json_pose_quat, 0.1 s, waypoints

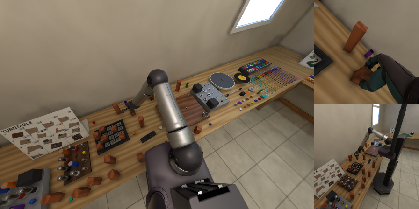R 592 255 79, 0 0 -100, 91 41 0, 38, tips 15 16 125, 24 70 126, 6 69 126, -10 40 66, -22 39 59. Base. Camera 14 139 926, 56 -13 -82, -23 -97 0
{"arm": {"position": [0.592, 0.255, 0.079], "rotation": [0.000, 0.541, 0.841, -0.002], "gripper": 0.038, "thumb": [0.015, 0.016, 0.125], "index": [0.024, 0.070, 0.126], "middle": [0.006, 0.069, 0.126], "ring": [-0.010, 0.040, 0.066], "little": [-0.022, 0.039, 0.059]}, "base": [0.000, 0.000, 0.000]}

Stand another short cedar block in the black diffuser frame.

{"arm": {"position": [0.591, 0.255, 0.079], "rotation": [0.003, 0.539, 0.842, -0.002], "gripper": 0.022, "thumb": [0.015, 0.025, 0.123], "index": [0.023, 0.065, 0.124], "middle": [0.006, 0.065, 0.124], "ring": [-0.010, 0.040, 0.065], "little": [-0.022, 0.039, 0.058]}}
